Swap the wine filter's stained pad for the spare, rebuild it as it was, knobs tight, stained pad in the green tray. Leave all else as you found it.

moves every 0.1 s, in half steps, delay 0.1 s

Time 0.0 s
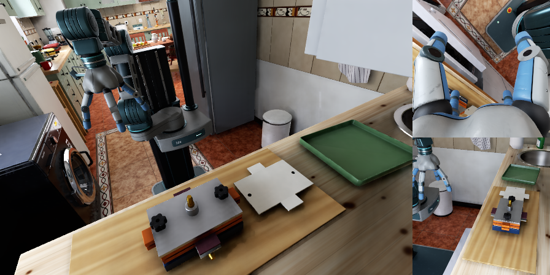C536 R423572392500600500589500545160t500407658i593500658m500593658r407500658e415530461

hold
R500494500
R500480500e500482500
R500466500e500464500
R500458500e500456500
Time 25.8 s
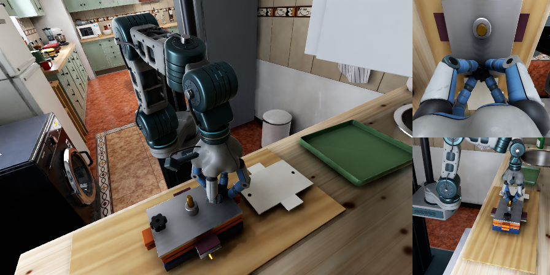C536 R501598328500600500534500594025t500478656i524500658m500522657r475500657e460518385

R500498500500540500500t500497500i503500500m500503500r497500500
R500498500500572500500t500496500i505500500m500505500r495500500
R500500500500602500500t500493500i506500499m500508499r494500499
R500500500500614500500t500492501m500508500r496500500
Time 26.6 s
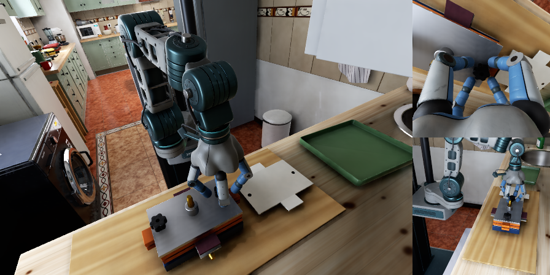C536 R501598327500600500600500496046t500468657i532500658m500533657r468500657e463517387

R500500500500616500500
R502500501500614500500
R502500501500614500500
R498500499501616498500
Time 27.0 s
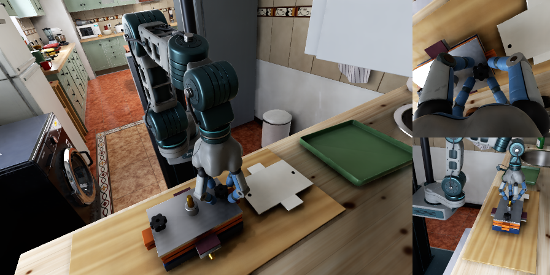C536 R501598328500600499563500422044t500469657i532500658m500532657r468500657e465517388

R500500500501616498500
R500500500500616500500
R499498502500616500500
R500498500500616500500
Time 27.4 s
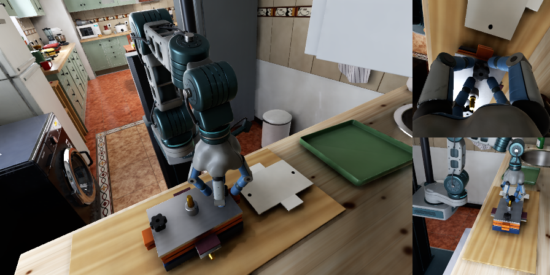C536 R501598328500600500481500402044t500469657i532500658m500532657r468500657e469517390

R500500500500616500500
R500502500500614500500e516500505
R500500500500614500500
R498500499500616500500
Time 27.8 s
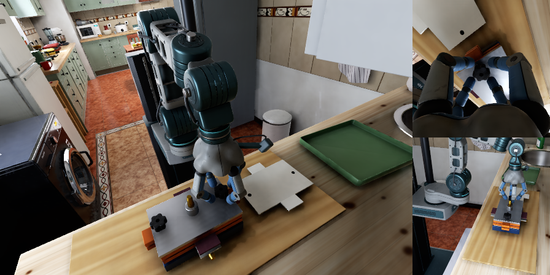C536 R501598328500600500414500450044t500469657i532500658m500532657r468500657e473517392

R502500501500616500500
R502500501500616500500
R500498500500608500500
R500498500500568500500
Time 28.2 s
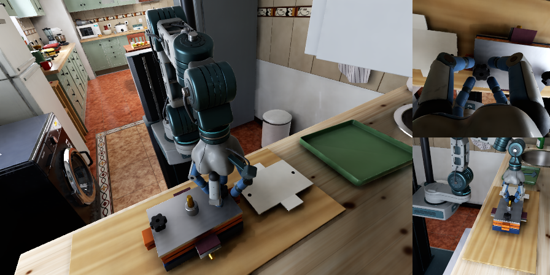C536 R501598328500600500405500532044t500469657i532500658m500532657r468500657e477517394

R500500500
hold
hold
Rt500505500i494500500m500496500r505500500
hold
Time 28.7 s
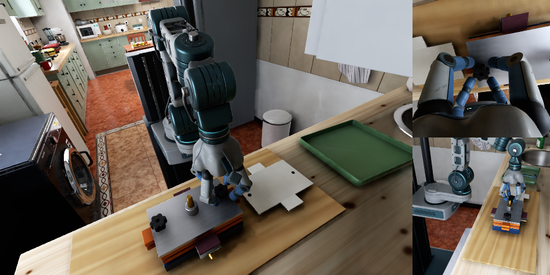C536 R501598327500600500414500550044t500469657i532500658m500532657r468500657e479517394

R500500500500498500500t500505500i494500500m500496500r505500500
R500500500500494500500t500505500i494500500m500496500r505500500
R500500500500478500500t500505500i494500500m500496500r505500500
R499500502500454500500t500500499i494500500m500501500r505500500
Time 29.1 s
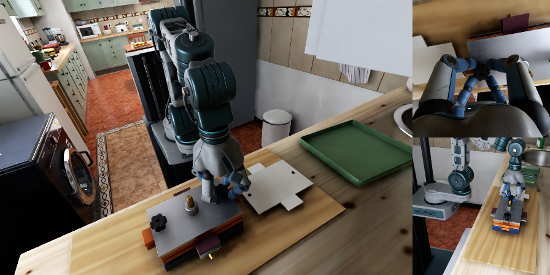C536 R501598327500600500413500549035t500474658i525500658m500528657r473500657e479517394

R499500502500422500500t500499499i499500499m500501500r505500500e478500492
R499502502500396500500t500511495i485500493m500486494r513500494
R500500500500384500500t500521491i472500484m500472486r525500486
R500500500500382500500t500527486i462500475m500464478r534500477
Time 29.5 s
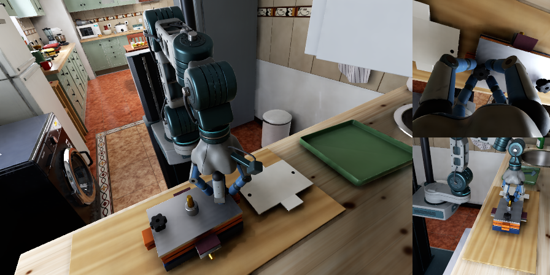C536 R501598328500600500400500497034t500474657i523500658m500527657r477500658e475517393

R498500499500382500500m500465479
R498498499500382500500i464500476
R500498500500384500500t500525487
R500498500500384500500
